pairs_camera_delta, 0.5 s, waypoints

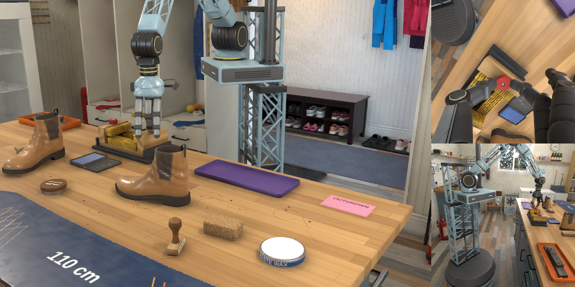R -223 -65 1550, 2 95 31, -2 31 -95, 26, tips 0 -26 176, 30 95 176, 0 24 177, -30 95 176. Base. Camera 530, -1 -95 -31

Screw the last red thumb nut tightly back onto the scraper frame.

position x=-1 y=+2 z=+3 rotation rx=+1.5 ry=+55.8 rz=+18.3 grip=-15 thumb thumb_x=+0 thumb_y=+14 thumb_z=-5 index index_x=+0 index_y=+0 index_z=+0 middle middle_x=+0 middle_y=-22 middle_z=-8 ring ring_x=+0 ring_y=+0 ring_z=+0 | base forward=+0 left=+0 turn_left=+0.0
